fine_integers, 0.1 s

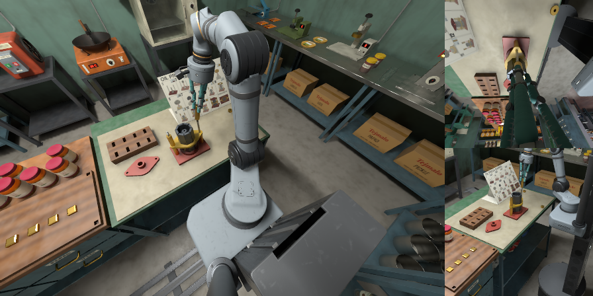R 503 -75 285, 2 22 -98, -72 -67 -16, 22. Base. Camera -2 129 746, 46 -31 -83, -56 -83 0
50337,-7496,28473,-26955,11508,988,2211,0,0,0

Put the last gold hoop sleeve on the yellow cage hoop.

50348,-6909,28294,-27223,11638,938,1418,0,23,1
